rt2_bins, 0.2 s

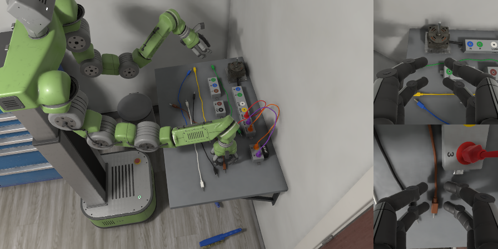R 622 -275 24, 0 0 -100, 100 -2 0, 24, tips 18 -19 146, 18 21 147, -18 20 147, -18 -19 147. L 633 237 194, 62 -1 -79, 0 -100 1, 24, tips 18 20 146, 18 -20 146, -18 -20 147, -18 20 147. Base. Camera 440 -899 1246, 3 56 -82, 99 -14 -6

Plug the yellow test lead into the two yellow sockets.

0 128 128 128 128 128 128 213 128 128 128 128 127 128 128 127 128 128 128 128 128 128 128 128 128 128 205 128 128 128 128 128 128 128 128 128 128 128 128 128 128 128
